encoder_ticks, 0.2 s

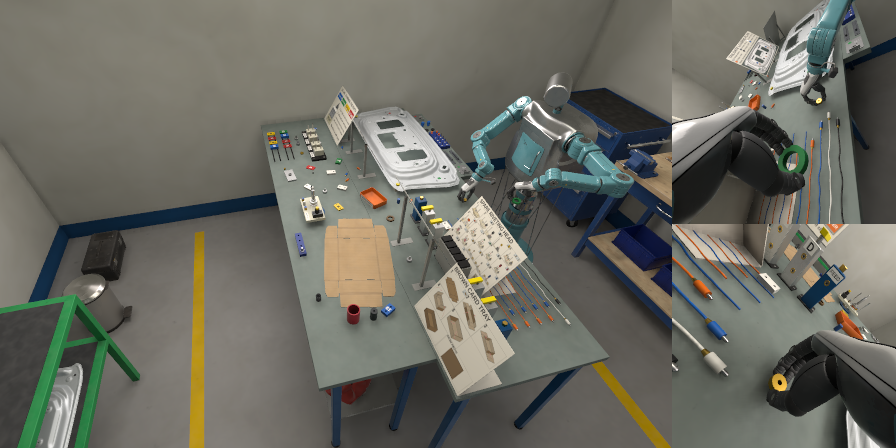R joints 53 7 -78 84 15 -75 69, 484 37 21, -1 0 -100, 99 14 -1, 19, tips 15 29 124, 24 63 125, 6 63 124. L joints 92 86 -86 115 106 -57 -27, 410 335 244, 1 -1 -100, -62 78 -1, 37, tips 14 -19 125, 24 -71 125, 6 -71 125. Torso joints 382. Base. Camera 1672 1532 1466, -18 -70 -69, -97 25 0
2648,2130,1162,2999,2220,1195,2829,19,15,29,124,24,63,125,6,63,124,3090,3023,1070,3357,3256,1402,1744,37,14,-19,125,24,-71,125,6,-71,125,382,0,0,2048

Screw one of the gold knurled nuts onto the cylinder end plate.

2672,2154,1168,3054,2251,1164,2818,4,16,37,122,23,58,125,6,60,124,3091,3023,1071,3358,3256,1400,1746,21,15,-24,124,23,-69,125,6,-69,124,381,0,0,2048
